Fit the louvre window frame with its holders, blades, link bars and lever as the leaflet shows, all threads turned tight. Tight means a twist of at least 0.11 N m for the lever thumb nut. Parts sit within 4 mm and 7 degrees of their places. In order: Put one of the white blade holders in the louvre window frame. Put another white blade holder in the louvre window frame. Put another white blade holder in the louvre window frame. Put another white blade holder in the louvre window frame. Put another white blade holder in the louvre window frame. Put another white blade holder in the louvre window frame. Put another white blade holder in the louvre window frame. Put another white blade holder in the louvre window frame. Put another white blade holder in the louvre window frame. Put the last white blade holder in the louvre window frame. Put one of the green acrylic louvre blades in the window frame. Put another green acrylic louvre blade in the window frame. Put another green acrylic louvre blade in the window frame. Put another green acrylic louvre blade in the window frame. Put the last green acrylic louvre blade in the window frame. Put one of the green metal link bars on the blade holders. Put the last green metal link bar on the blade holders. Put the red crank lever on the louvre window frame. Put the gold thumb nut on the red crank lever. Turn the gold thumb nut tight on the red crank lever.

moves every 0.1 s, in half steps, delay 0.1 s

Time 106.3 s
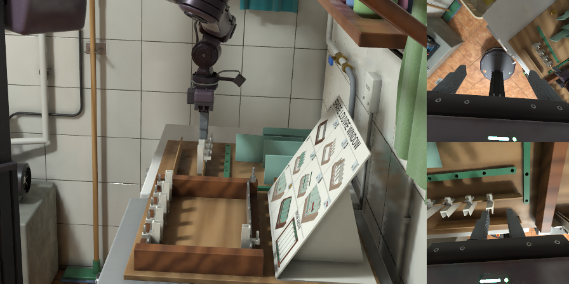C519 R502639667500600500496500400030e498541598 L468553754500600500567500426110e392477764

R492512523e497546519
R495508518e500528516
hold
hold
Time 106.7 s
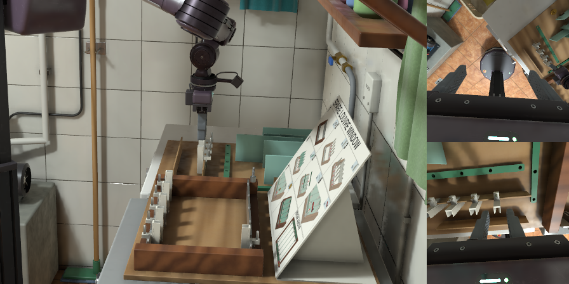C519 R501641671500600500496500400030e498550601 L468553754500600500567500426110e392477764

hold
R496510501
R496522501
R498536501
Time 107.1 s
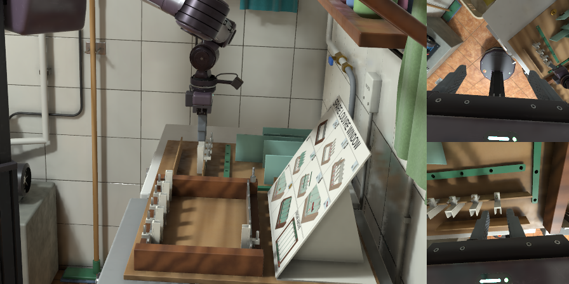C519 R501642671500600500496500400030e498550601 L467552754500600500567500426110e392477764

R498546501
R496538501
R496522501500500500500
R498508499
